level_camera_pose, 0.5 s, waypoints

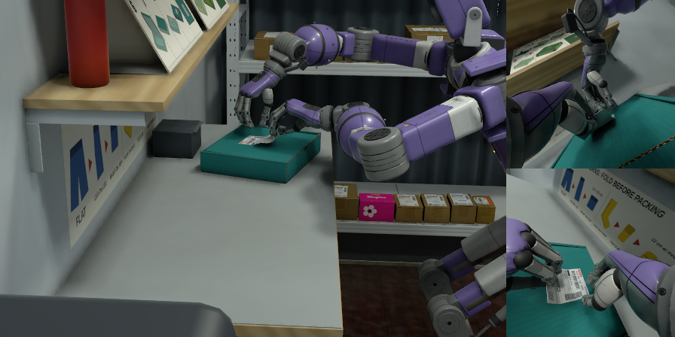R 11 560 1986, -1 100 -7, -90 -4 -44, 20, tips 15 29 124, 21 64 125, 4 64 125, -13 65 122. L 65 563 1929, -67 69 28, 63 73 -26, 0, tips 15 -42 123, 21 -52 125, 4 -52 125, -12 -46 120. Base. Camera 655, 0 33 94, 100 -1 0
R503640747499600493410496456020t500500500i500500500m500500500r500500500 L516641732433569528563573474000t500500500i500500500m500500500r500500500 B500500500

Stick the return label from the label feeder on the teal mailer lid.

R502642741501600494410498456020i500501500 L517643732435571527565571473000t501485494i499511496m500505498
